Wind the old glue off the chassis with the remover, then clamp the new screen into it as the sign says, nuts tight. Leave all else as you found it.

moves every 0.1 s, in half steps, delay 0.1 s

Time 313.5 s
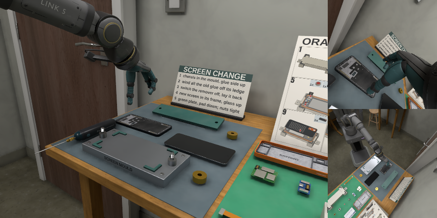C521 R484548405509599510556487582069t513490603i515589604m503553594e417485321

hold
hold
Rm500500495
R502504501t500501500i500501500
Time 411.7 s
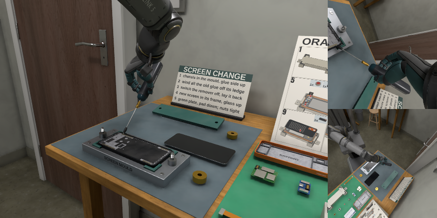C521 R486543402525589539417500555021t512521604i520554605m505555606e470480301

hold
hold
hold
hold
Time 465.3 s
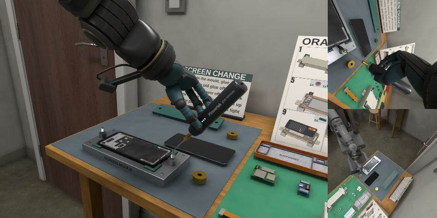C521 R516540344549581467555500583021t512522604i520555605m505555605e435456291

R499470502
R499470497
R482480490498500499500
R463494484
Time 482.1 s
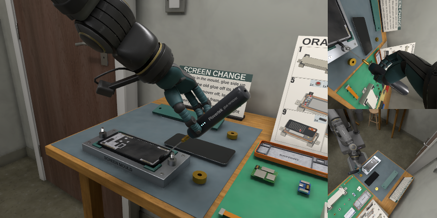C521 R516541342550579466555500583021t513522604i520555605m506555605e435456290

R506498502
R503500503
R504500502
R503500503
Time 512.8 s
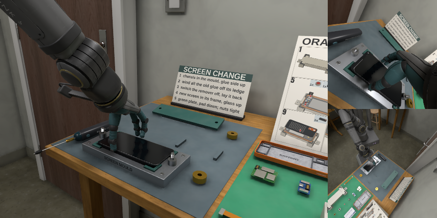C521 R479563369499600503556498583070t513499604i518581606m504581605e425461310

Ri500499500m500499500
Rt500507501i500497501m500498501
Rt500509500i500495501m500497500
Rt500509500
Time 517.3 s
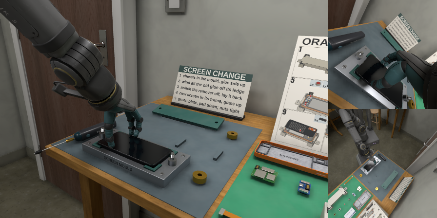C521 R476563370499600503556498583057t512506604i518575605m503575605e423461310

R523464488t500497500m500501500
R529462484t500493500i500504500m500505500
R525466487
R517478490
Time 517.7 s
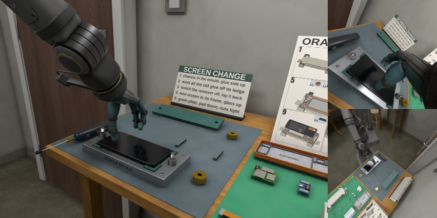C521 R480557368499600503556498583063t512502604i518577606m503577605e419458313

hold
hold
hold
hold
R515494522502500496500
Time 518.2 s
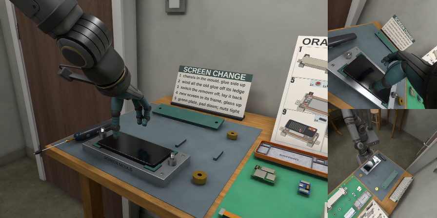C521 R481555367499600503556498583067t512499604i518579605m503579605e417458315

R527490542502500494500
R543484571504500491500
R554482587505500489500
R559480600506500485500
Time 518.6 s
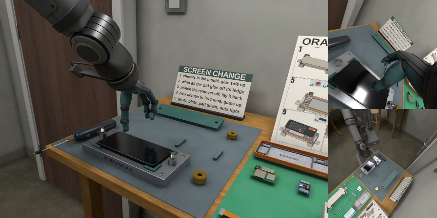C521 R486553375502600504556495583067t512499604i518579605m503579605e421459316

R562482603508500486500
R563486606508500486500
R565492607509500489500
R565500607510500491500
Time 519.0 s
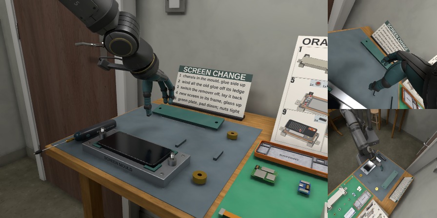C521 R498550393510599508555488583067t512499604i518579605m503579605e430463323

R566508605511498494500
R563512597511498494500
R557514590511500494500
R549510578511500496500
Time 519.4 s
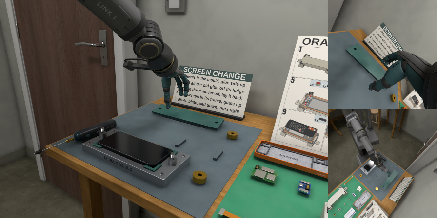C521 R509552411513598514554481582067t512499604i518579605m503579605e440471334

R540508563509500495500
R526504540
hold
hold
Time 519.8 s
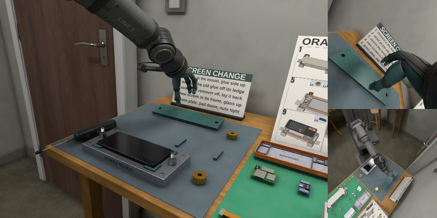C521 R516553421516597518553476581067t512499604i518579605m503579605e445479341

R501500498502500501500
R501500498
hold
R500502500
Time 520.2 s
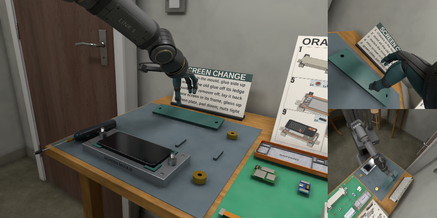C521 R516553421516597519553476581067t512499604i518579605m503579605e446480341

R503522503497500503500
R508546508495500507500
R509564508493500510500
R510568507494500508500
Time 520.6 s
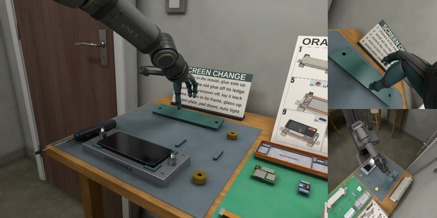C521 R517558422513598517554479582067t512499604i518579605m503579605e447482343

R505560504
R502546501499500502500
R500528500
hold
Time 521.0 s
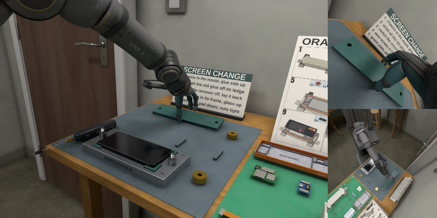C521 R517568423510598515554482582067t512499604i518579605m503579605e450489346

hold
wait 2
R501502498497500501500
Rt500506500i500496500m500495500
hold
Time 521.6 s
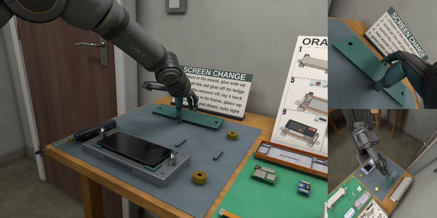C521 R517569423510598515554482582067t513499604i518579605m503579605e450489346

Ri500496500m500495500
Rt500506500i500496500m500495500
Rt500506500i500496500m500495500
Rt500506500i500496500m500495500
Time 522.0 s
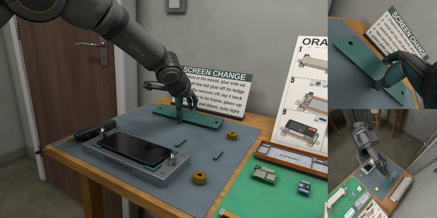C521 R517569423509599514554483582058t513503604i518575605m504574605e450489347

R500500500t500506500i500496500m500501500
Rt500504500i500498500m500499500
Rt500512500i500494500m500496500
Rt501519498i500489499m500492499
R500498500t501520498i500488499
R500494500t501521498i500487499m500492499
R500478500t501521497m500492499
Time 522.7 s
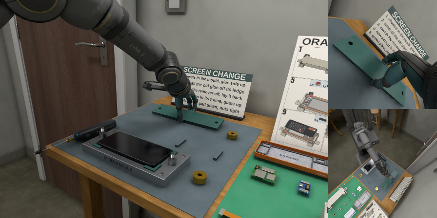C521 R517569423509599514554483582051t513508604i518571605m503572605e450489347

R500452500
R492432483500500500500
R476428455497500503500
R458444421493502506500
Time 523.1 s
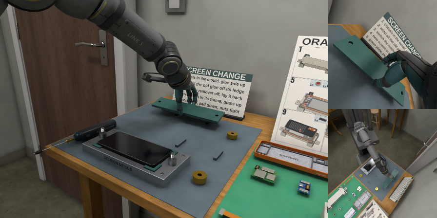C521 R516561422509599514554483582051t513508605i518571605m503572605e448486346

R443468399491500507500
R435486387489500506500e453430436
R433496382488500508500e449438437
R431498381488500508500e446444439
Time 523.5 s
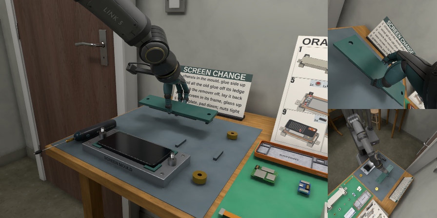C521 R507556405506599509555490583051t513508605i518571605m503572605e441473336

R432500379488500508500
R433498382488500508500
R434498385488500508500
R439498393490500509500
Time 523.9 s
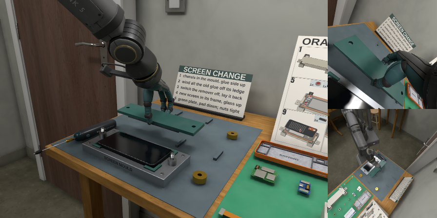C521 R494556384502600502556497583051t513508604i518571605m503572605e431463326

R446500407490498509500
R458504425
R470510448494498504500
R482512466497500503500
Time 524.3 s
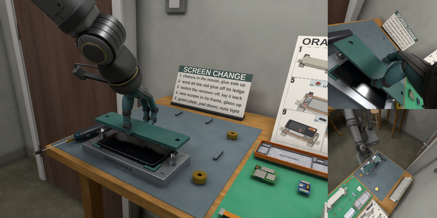C521 R485556369498600497555504583051t513508604i518571605m503572605e421458321

hold
hold
hold
hold
R500500500
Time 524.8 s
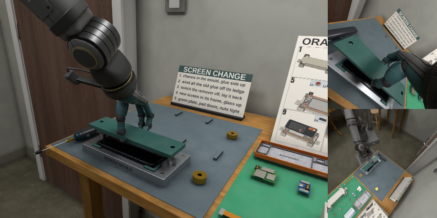C521 R483558366497600496555505583051t513508604i518571605m503572605e419458320

R500502500499500497500
R500504500500500496500
R500506500
R500508500t502520497i499487499
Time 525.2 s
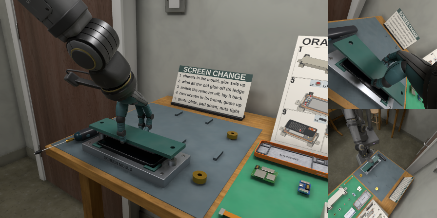C521 R483558366498600495555505583051t513508604i518571605m503572605e419458320

R502510501
R502510501
R500510500
R500510500
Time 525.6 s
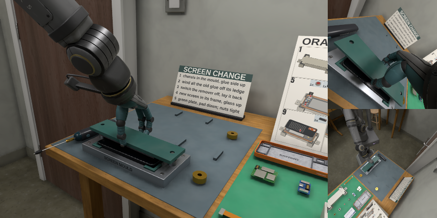C521 R483561366499600495555504583051t513508604i517572605m503572605e421458319

R501510498
R501510498
R501512498
R500512500
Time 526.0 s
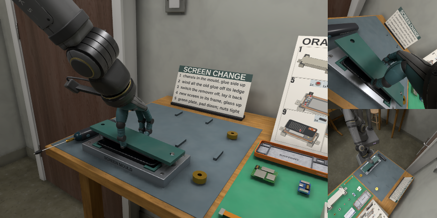C521 R483561366499600496555504583051t513508604i517572605m503572605e422459319

hold
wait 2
R501506498
R503502499
hold
